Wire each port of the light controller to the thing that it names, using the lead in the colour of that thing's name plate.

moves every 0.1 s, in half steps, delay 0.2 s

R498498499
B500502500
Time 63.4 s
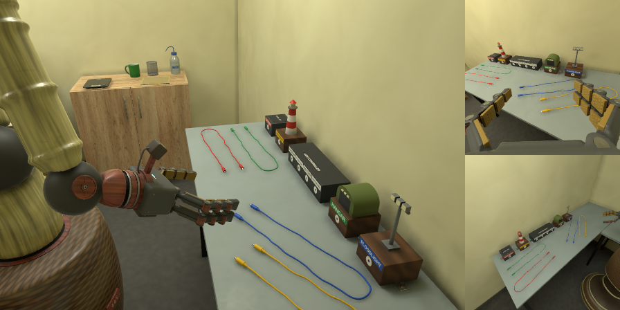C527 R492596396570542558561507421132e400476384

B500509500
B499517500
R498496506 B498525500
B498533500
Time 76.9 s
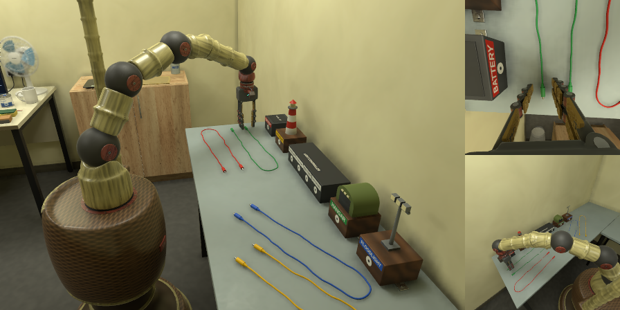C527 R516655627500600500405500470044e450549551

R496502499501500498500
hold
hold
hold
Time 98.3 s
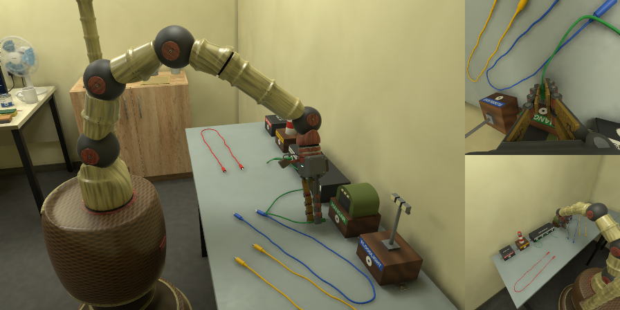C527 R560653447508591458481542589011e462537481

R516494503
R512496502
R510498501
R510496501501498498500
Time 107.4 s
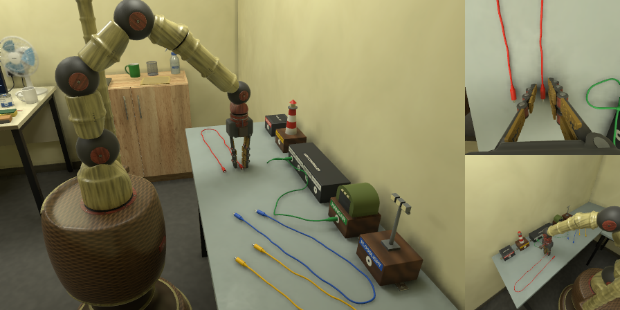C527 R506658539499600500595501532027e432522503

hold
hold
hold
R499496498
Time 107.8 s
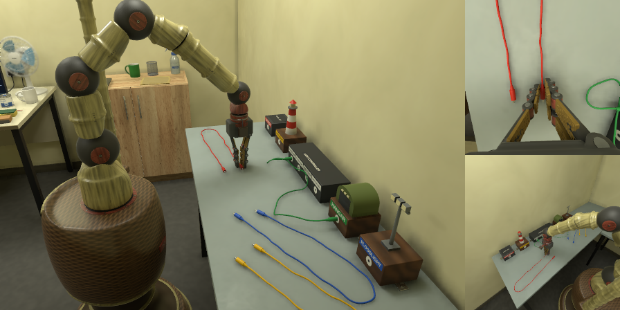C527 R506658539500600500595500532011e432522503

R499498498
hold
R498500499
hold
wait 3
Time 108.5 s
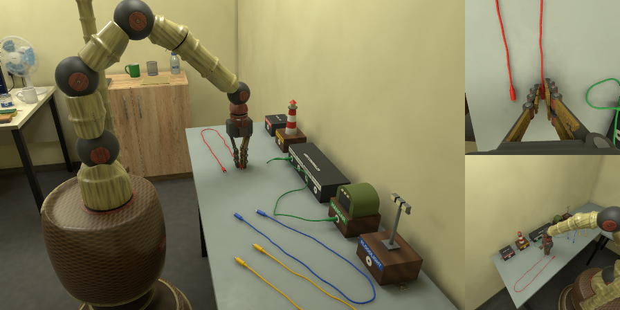C527 R506658539500600500595500532010e432522503

R499486498
R499472496
R503452490502492494500
R505442483504482487500
R510442474508472475500
R514452467508464467500
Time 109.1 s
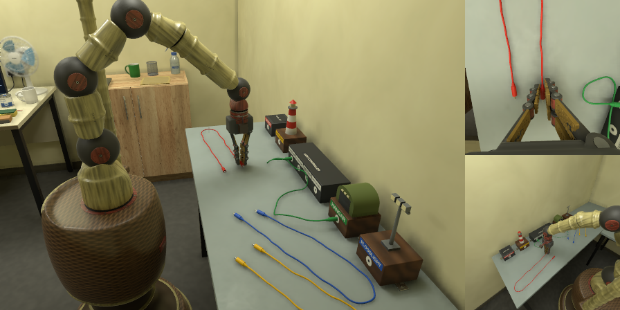C527 R507653538502600500594498534010e428520502

R518466462503460463500
R523474459499460462500
R527480454491458468500
R530484449485456474500
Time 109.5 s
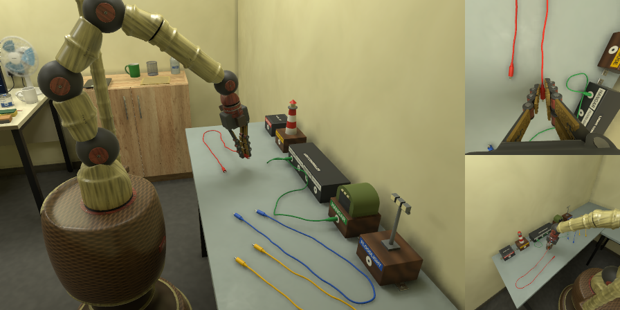C527 R510643531523597509579476556010e414515493

R533490447480456483500
R535492446476456490500
R536496444473456494500
R536502444471456498500
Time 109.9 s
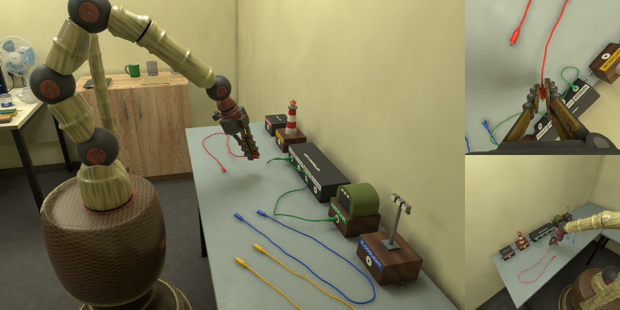C527 R517640521538592511551469580010e408515490

R537508448470458508500
R537512455469460518500
R537516461471462527500
R535520467474464532500
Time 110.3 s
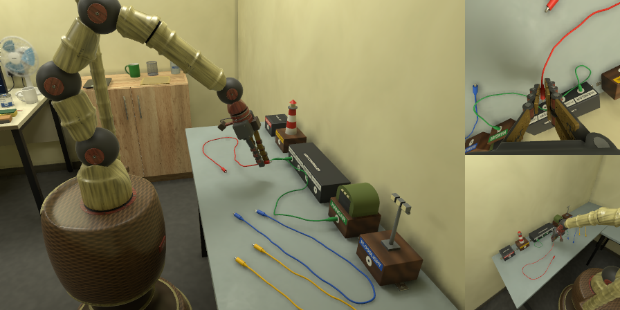C527 R526641510535594505520487597010e416516490

R533528473477466533500
R534532479482470530500
R535530488488478519500
R535524496493486510500
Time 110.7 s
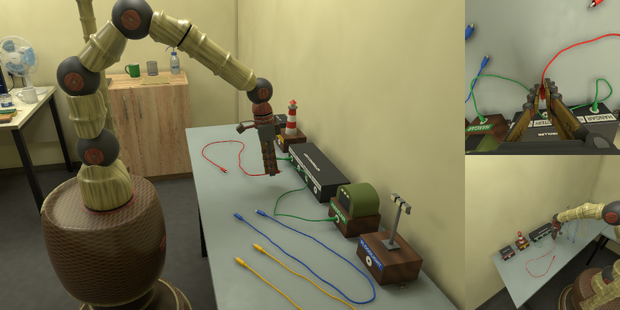C527 R534647502512599494492507599010e437521492

R525514499
R518504501
R512496502
R508496502
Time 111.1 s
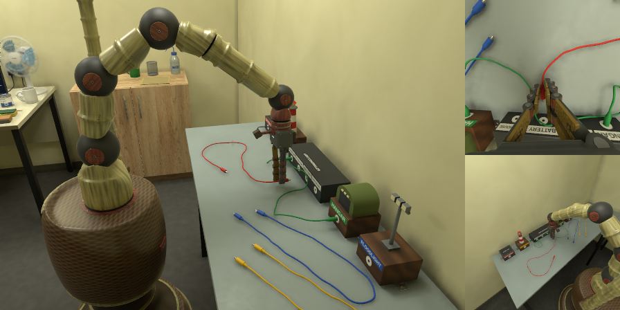C527 R541653501502599489479511597010e451527495

hold
hold
R499496498
hold
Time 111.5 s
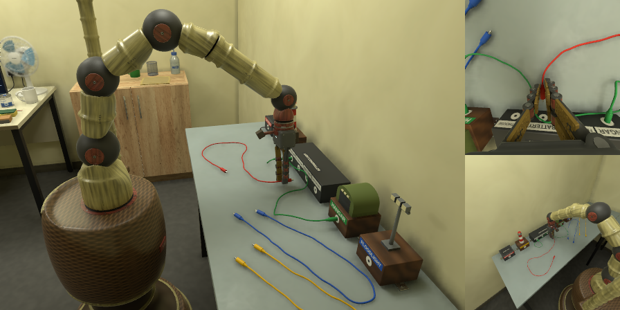C527 R544653502502599489480511597010e452528495

hold
hold
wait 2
R508496500
R518494501
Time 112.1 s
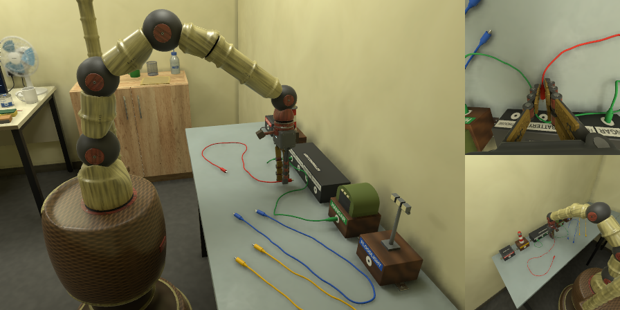C527 R544653502502599489480511597010e452528495

R532494506500498500500
R540496506
R536496505500498500500
R526496504
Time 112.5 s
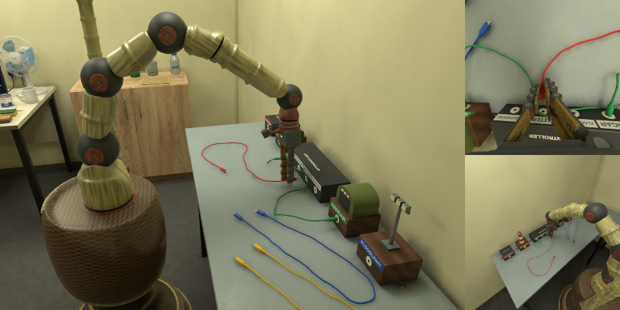C527 R549653503502599489479511597010e456530496

R516496503
R510494501
R508496500
R510496501
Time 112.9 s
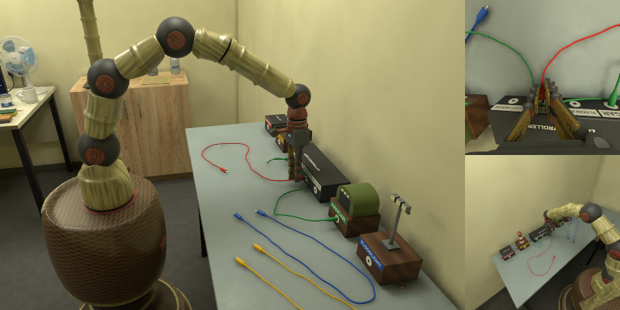C527 R555653504502599489478511597010e461533496

hold
hold
hold
R506496500
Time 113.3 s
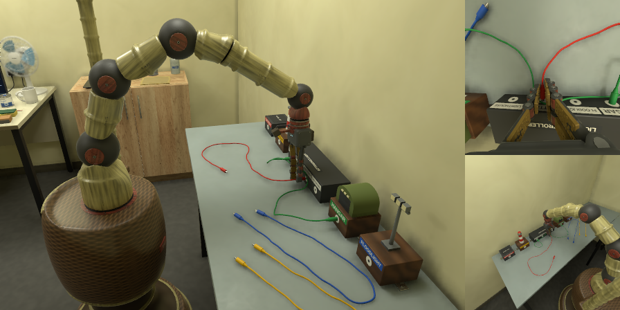C527 R556653504501599489478511597010e462534497

R510496501
R514494502501500496500
R518492503502500494500
R520492504
R516490503502498492500
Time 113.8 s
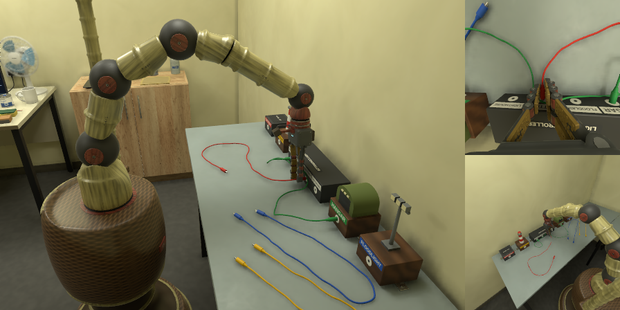C527 R557653504501599489478511597010e463535497

R516490503
hold
hold
R508492502501500496500
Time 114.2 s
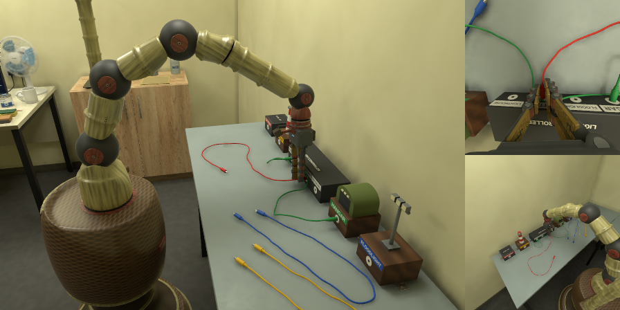C527 R558653504502599489478511597010e464535497

R500494500501500498500
R496496499500500500500
R492496498
hold
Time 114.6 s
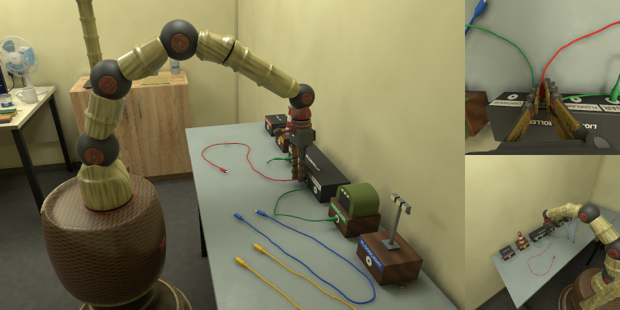C527 R558653504502599489478511597010e464535497

hold
hold
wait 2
R496496499500500500500
hold
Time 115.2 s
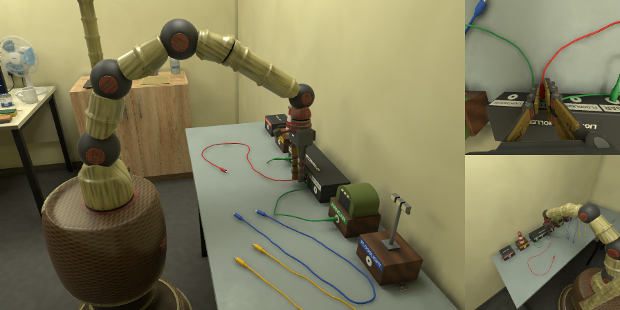C527 R558653504502599489478511597010e463534497

hold
hold
R496496499500500500516
hold
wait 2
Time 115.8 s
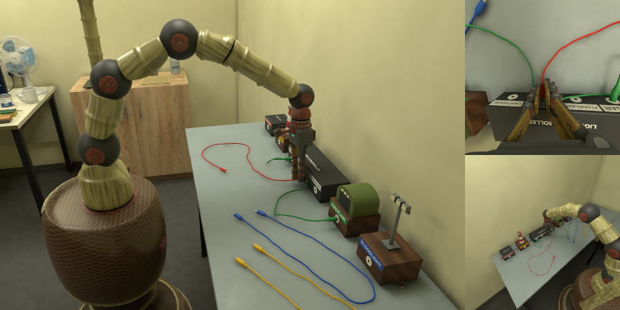C527 R558653504502599489478511597010e463534497

hold
hold
hold
hold
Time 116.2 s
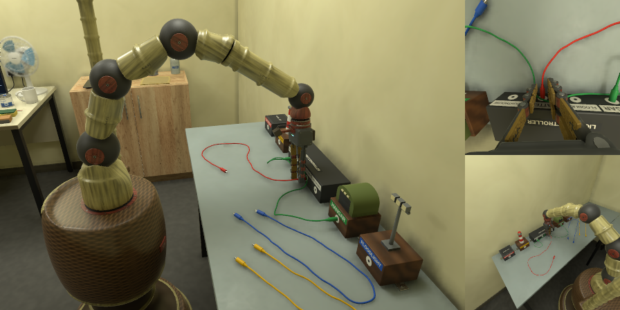C527 R558653504502599489478511597027e463534497

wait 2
R490486499
R483474501
R469462505504504495500
R459458510506506487518
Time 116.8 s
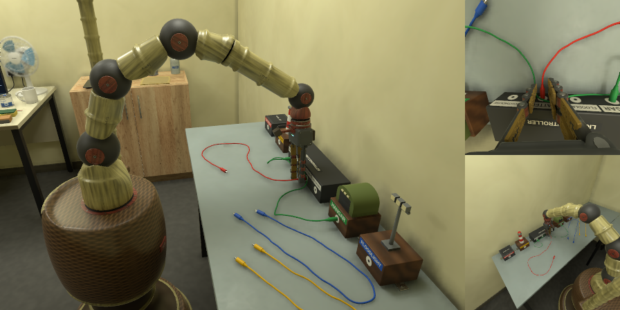C527 R557653504502599489478511597027e462534497

R452462513511510478500
R450474514515514471500
R450484514518514470500
R450488514518516470500
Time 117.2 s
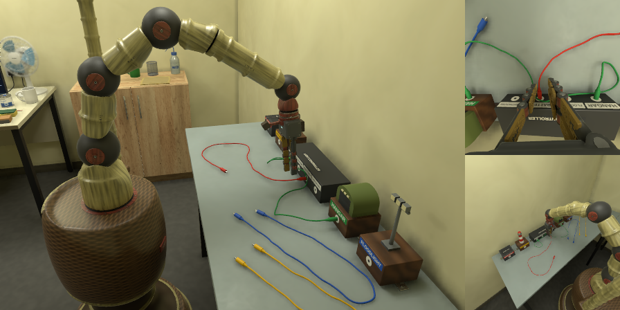C527 R549645507511599493484509598027e449525495

R447490515521518473500
R442490520524522478500
R436490524522526488500
R428492530520528498500
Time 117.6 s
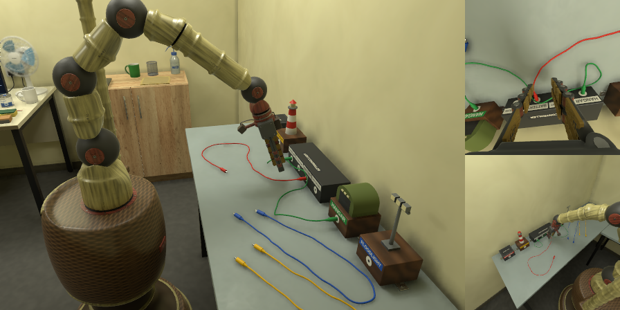C527 R539642510534594503497498600045e428518492

R418494536522534505500
R406496540524538510500
R404498540524538511500
R409498539522538511500
